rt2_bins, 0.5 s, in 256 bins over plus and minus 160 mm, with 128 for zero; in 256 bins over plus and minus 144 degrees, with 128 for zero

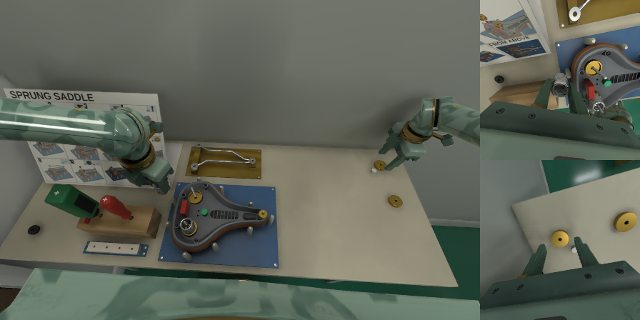R 545 -462 35, 0 2 -100, -100 0 0, 55. L 360 232 124, 0 0 -100, -39 -92 1, 31. Base. Camera 123 5 615, 56 4 -83, 6 -100 0

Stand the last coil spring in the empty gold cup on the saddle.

0 128 128 128 128 128 128 128 128 67 150 128 128 115 201 128 128 128
